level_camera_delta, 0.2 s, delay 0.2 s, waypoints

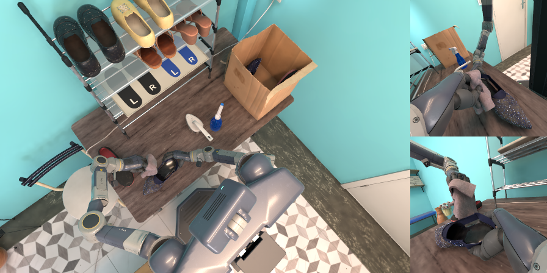R -131 1421 267, -64 54 -54, -76 -34 56, 50, tips 17 17 125, 21 82 125, 3 81 125, -13 81 121, -28 76 109. L -250 1331 225, 32 93 -17, -86 21 -46, 0, tips 24 -70 111, 18 -84 126, 5 -35 119, -12 -61 122, -27 -64 110. Base. Camera 1467, 5 95 30, 100 -5 0

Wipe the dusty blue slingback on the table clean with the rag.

R500500500500500500485t503548481i500470493m501483496r500495500l500498500 L503513500500500500500t496492493i502516499m500500500r500500500 B500500500
